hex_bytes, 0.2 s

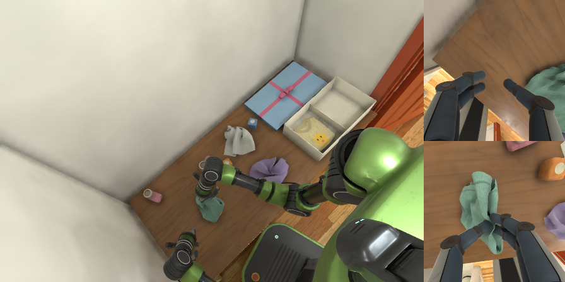R -173 1137 290, 5 100 5, 74 -7 67, 0, tips 0 -13 143, 12 1 145, -12 1 146. L -247 1140 74, 0 100 0, 6 0 100, 31, tips 0 25 145, 12 -23 146, -12 -23 146. Base. Camera 1257, -13 89 43, 99 15 0

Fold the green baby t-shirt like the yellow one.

8028516E272A803800FFF800800800800800800800800800800800800800800800C12800800800800800800800800800800800800
